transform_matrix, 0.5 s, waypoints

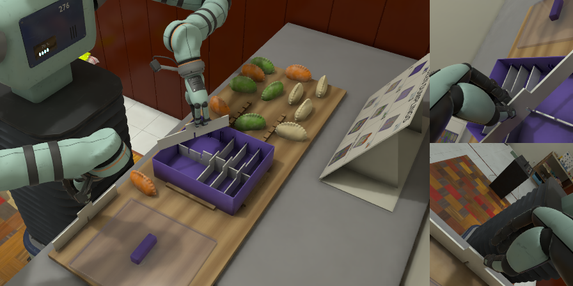R 359 -236 103, 0 0 -100, -100 0 0, 15, tips 13 26 105, 18 53 105, 3 53 106. L 461 74 146, 5 -2 -100, -85 53 -5, 0, tips 13 -33 105, 18 -45 106, 3 -45 106. Base. Camera 928 -603 842, -38 62 -68, 85 53 1
right matrix: 0.000 -1.000 0.000 0.359 -1.000 0.000 0.000 -0.236 0.000 0.000 -1.000 0.103; gripper: 0.015; thumb: 0.013 0.026 0.105; index: 0.018 0.053 0.105; middle: 0.003 0.053 0.106
left matrix: -0.532 -0.845 0.049 0.461 -0.847 0.532 -0.019 0.074 -0.010 -0.052 -0.999 0.146; gripper: 0.000; thumb: 0.013 -0.033 0.105; index: 0.018 -0.045 0.106; middle: 0.003 -0.045 0.106
base: 0.000 0.000 0.000

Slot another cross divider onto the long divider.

right matrix: 0.000 -1.000 0.000 0.359 -1.000 0.000 0.001 -0.236 -0.001 0.000 -1.000 0.103; thumb: 0.013 0.025 0.105; index: 0.018 0.053 0.106
left matrix: -0.166 -0.984 0.071 0.473 -0.986 0.166 -0.004 0.072 -0.007 -0.071 -0.997 0.141; thumb: 0.013 -0.039 0.103; index: 0.018 -0.042 0.104; middle: 0.003 -0.043 0.105
